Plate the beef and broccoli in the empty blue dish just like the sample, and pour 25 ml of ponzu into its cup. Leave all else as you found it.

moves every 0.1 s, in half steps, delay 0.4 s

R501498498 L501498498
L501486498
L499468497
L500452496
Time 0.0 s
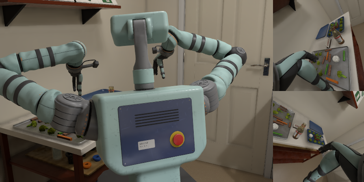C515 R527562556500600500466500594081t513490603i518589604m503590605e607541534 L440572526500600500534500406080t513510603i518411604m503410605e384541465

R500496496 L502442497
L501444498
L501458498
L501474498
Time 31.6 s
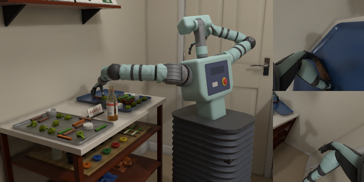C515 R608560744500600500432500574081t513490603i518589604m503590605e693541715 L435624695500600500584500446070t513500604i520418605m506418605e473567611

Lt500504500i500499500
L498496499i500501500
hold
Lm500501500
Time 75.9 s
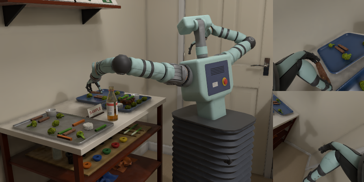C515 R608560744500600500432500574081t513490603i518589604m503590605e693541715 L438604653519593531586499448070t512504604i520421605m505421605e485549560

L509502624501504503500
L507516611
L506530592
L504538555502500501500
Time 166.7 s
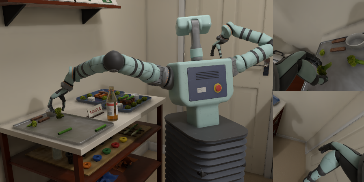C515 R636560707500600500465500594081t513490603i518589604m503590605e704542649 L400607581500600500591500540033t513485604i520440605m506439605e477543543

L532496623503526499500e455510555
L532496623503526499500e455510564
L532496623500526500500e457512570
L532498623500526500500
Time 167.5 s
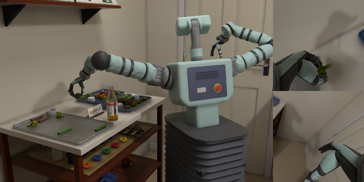C515 R636560708500600500465500594081t513490603i518589604m503590605e704542649 L414604636500600499600500504032t513485604i520440605m506439605e460545564

L532496623502526501500e488514596
L532498623502526501500e495514603
L530496622502526501500e503516605
L530498622502526501500e510516604
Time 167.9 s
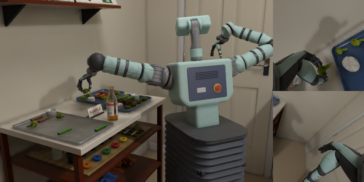C515 R636560708500600500465500594081t513490603i518589604m503590605e704542649 L421604664500600500599499485032t513485604i520440605m506439605e453549583

L530496622502526501500e520520603
L528496621502524501500
L528500619502522501500
L525510608503516502500t499495500m500502500
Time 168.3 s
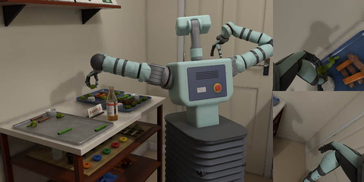C515 R636560708500600500465500594081t513490603i518589604m503590605e704542649 L428604692501600499594499466032t513485604i520440605m506439605e452553606

L521522590503510502500
L513530555
L503532523
L498520503
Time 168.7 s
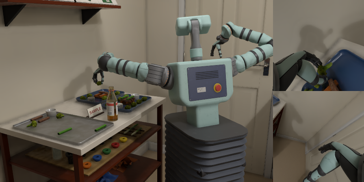C515 R636560708500600500465500594081t513490603i518589604m503590605e704542649 L435604719501600499586499450032t513485604i520440605m506439605e459557630

hold
hold
hold
hold
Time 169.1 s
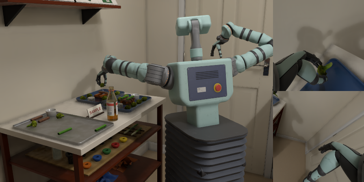C515 R637560708500600500465500594081t513490603i518589604m503590605e704542649 L437611731500600500585499447032t512484605i520440605m506439606e467563643

hold
hold
hold
L500496496
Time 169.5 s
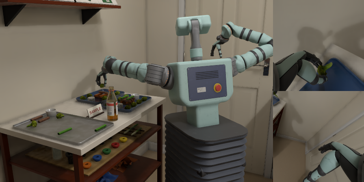C515 R637560708500600500465500594081t513490603i518589604m503590605e704542649 L437611730500600500585500447032t512484605i520440605m506439606e467564643

hold
L499498497t501496499
hold
hold
hold
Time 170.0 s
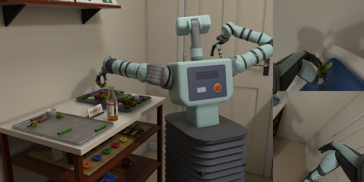C515 R636560708500600500465500594081t513490603i518589604m503590605e704542649 L437611730500600500585500447032t512484605i520440605m506439606e466564643

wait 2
L502504497
L502514497
L501524498
L499532497
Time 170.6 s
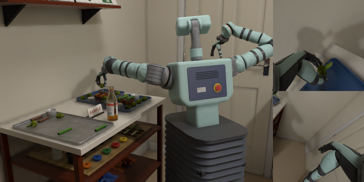C515 R636560708500600500465500594081t513490603i518589604m503590605e704542649 L437612730500600500585500447032t512485604i520440605m506439606e466564643

L500530496
L500524496
L502516497
L501508498t501497500
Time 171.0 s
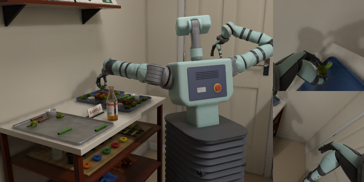C515 R637560708500600500465500594081t513490603i518589604m503590605e704542649 L437616730500600500585500447032t512485604i520440605m506439606e466566643

L501502498t500499500i500501500m500501500
Lt500501500i500499500m500499500
Lt500501500i500498500m500498500
Lt500502500i500497500m500497500
